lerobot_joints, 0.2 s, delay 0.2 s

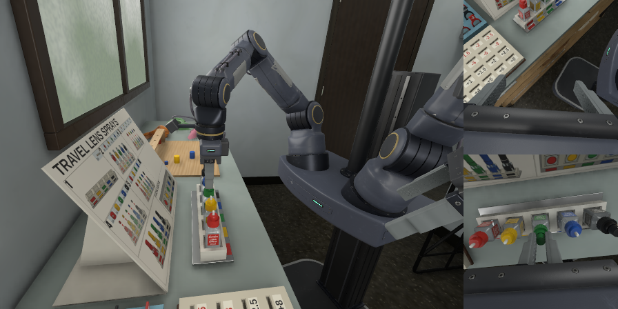R joints -13 52 24 76 -38 71 64, 514 8 123, 0 0 -100, -26 -97 0, 14. L joints 49 -3 8 107 21 74 -112, 336 352 234, 27 -52 -81, -89 -46 0, 110. Torso joints 529. Base. Camera 678 508 410, -38 -85 -37, -92 39 6
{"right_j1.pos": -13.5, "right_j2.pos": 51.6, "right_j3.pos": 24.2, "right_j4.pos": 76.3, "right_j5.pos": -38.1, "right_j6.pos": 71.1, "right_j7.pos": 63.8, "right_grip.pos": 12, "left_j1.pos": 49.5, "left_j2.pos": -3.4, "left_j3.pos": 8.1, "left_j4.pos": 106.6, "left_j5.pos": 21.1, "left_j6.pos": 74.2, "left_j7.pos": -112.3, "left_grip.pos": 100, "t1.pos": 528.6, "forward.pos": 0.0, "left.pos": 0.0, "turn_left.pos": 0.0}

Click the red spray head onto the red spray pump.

{"right_j1.pos": -13.5, "right_j2.pos": 51.6, "right_j3.pos": 24.2, "right_j4.pos": 76.3, "right_j5.pos": -38.1, "right_j6.pos": 71.1, "right_j7.pos": 63.8, "right_grip.pos": 24, "left_j1.pos": 49.5, "left_j2.pos": -3.3, "left_j3.pos": 8.1, "left_j4.pos": 106.6, "left_j5.pos": 21.1, "left_j6.pos": 74.2, "left_j7.pos": -112.3, "left_grip.pos": 100, "t1.pos": 528.6, "forward.pos": 0.2, "left.pos": -0.1, "turn_left.pos": 0.0}
